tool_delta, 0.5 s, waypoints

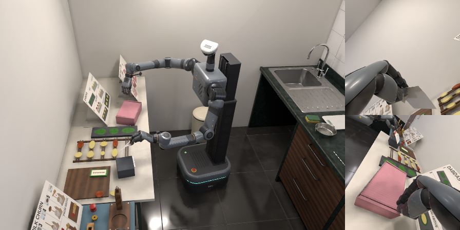R -335 1326 1995, 0 100 0, -34 0 -94, 0, tips 16 38 124, 24 49 124, 6 50 124, -13 51 121. L -234 1300 1393, -86 48 -17, 47 88 9, 0, tips 17 -41 122, 24 -51 124, 6 -53 124, -13 -47 120. Base. Camera 1475, 2 61 79, 100 -3 0

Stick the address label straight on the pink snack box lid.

R500500500t501504499i500502500m500500500r500500500 L625501494500510504500t503487495i499511495m500504498r500501500 B500500500
